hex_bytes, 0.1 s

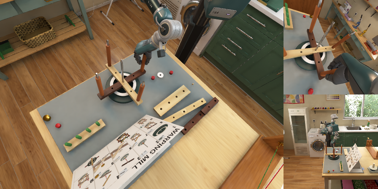R 58 574 446, 11 99 -3, -98 11 19, 16, tips 15 32 126, 20 64 127, 5 62 127, -13 73 122, -28 75 109. Base. Camera 726, 8 91 41, 100 -9 0

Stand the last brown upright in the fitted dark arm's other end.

7FD8017DE800800800FFF7E67BE8008008008007FE7E07EE800800800800800800800800800
